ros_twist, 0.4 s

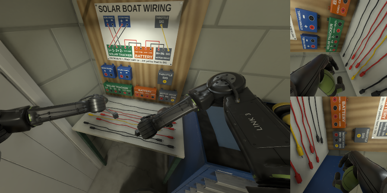R 443 -162 136, 9 -78 -62, 99 -2 17, 7, tips 18 30 106, 18 62 106, 6 43 73, -10 40 66, -21 39 59. L 553 283 137, 17 63 -76, -97 24 -2, 10, tips 17 -29 106, 18 -65 108, 6 -43 74, -10 -40 66, -22 -39 60. Base. Head -2 39. Camera 109 -1 585, 77 -3 -63, -3 -100 0

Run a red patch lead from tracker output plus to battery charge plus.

right_twist: {linear: {x: -0.072, y: -0.026, z: -0.154}, angular: {x: 0.04, y: 0.34, z: -0.55}}
right_gripper: {position: 0.010}
right_thumb: {thumb_x: -0.001, thumb_y: -0.004, thumb_z: 0.003}
right_index: {index_x: -0.002, index_y: 0.010, index_z: 0.005}
right_middle: {middle_x: 0.000, middle_y: 0.000, middle_z: 0.003}
right_ring: {ring_x: 0.000, ring_y: -0.001, ring_z: 0.002}
right_little: {little_x: 0.000, little_y: 0.001, little_z: 0.000}
left_twist: {linear: {x: 0.023, y: 0.088, z: -0.156}, angular: {x: 0.36, y: -0.06, z: -0.13}}
left_gripper: {position: 0.011}
left_thumb: {thumb_x: 0.000, thumb_y: 0.000, thumb_z: 0.000}
left_index: {index_x: 0.000, index_y: 0.000, index_z: 0.000}
left_middle: {middle_x: 0.000, middle_y: 0.000, middle_z: 0.000}
left_ring: {ring_x: 0.000, ring_y: 0.000, ring_z: 0.000}
left_little: {little_x: 0.000, little_y: 0.000, little_z: 0.000}
cmd_vel: {linear: {x: 0.000, y: 0.000}, angular: {z: 0.000}}
head: {pan: 0.00, tilt: 0.00}
